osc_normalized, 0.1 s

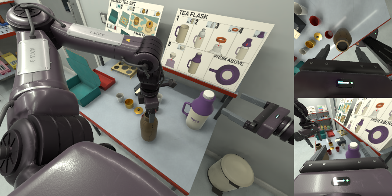R 532 4 352, 24 95 -20, 97 -25 0, 110. L 372 263 241, 1 0 -100, -63 -78 0, 84. Base. Head 41 48. Camera 115 52 700, 50 44 -74, 66 -75 0

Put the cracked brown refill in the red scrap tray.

[0.000, 0.000, 0.000, 0.000, 0.000, 0.000, -1.00, -0.004, 0.004, -0.029, 0.000, 0.000, 0.000, -0.53, 0.000, 0.000, 0.000, 0.000, 0.000]
